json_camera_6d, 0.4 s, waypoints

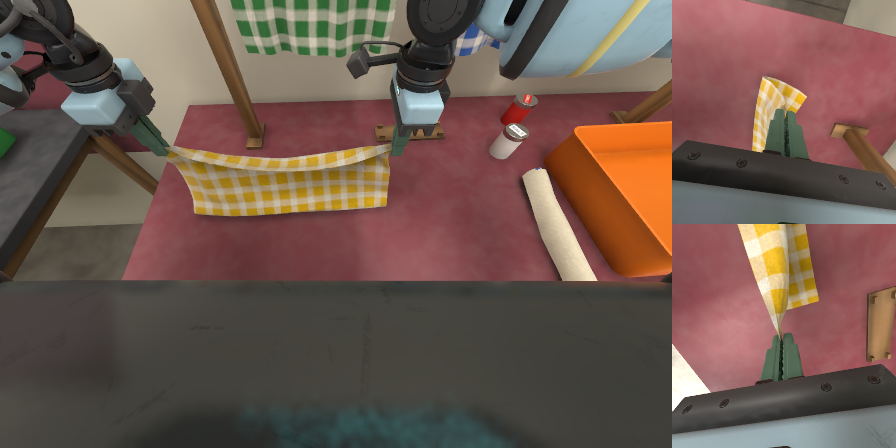R 112 -142 412, 0 45 89, -2 -89 45, 2. L -324 -141 412, 1 45 89, -1 -89 45, 2. Base. Head 0 63. Camera 1275, 0 -45 -89
{"right": {"position": [0.112, -0.142, 0.412], "rotation": [-1.000, 0.013, -0.008, -0.015, -0.892, 0.452], "gripper": 0.002}, "left": {"position": [-0.324, -0.141, 0.412], "rotation": [-1.000, 0.008, 0.002, -0.006, -0.892, 0.451], "gripper": 0.002}, "base": [0.000, 0.000, 0.000], "head": [0.001, 1.101]}

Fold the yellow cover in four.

{"right": {"position": [0.114, -0.113, 0.388], "rotation": [-1.000, 0.014, -0.008, -0.016, -0.888, 0.459], "gripper": 0.000}, "left": {"position": [-0.325, -0.112, 0.388], "rotation": [-1.000, 0.009, 0.001, -0.007, -0.892, 0.453], "gripper": 0.000}, "base": [0.000, 0.000, 0.000], "head": [0.001, 1.100]}
